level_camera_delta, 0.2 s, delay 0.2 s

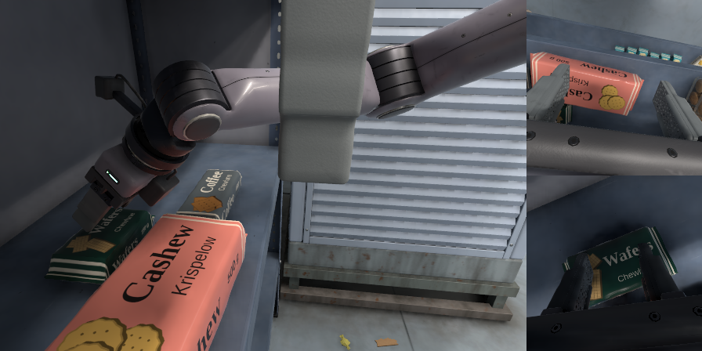R -207 220 373, -65 72 24, 34 -1 94, 52. L 27 47 176, 0 100 0, -12 0 -99, 94. Camera 301, 0 42 91, 100 -1 0

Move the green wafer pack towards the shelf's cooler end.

R492526510500499500500 L500500500
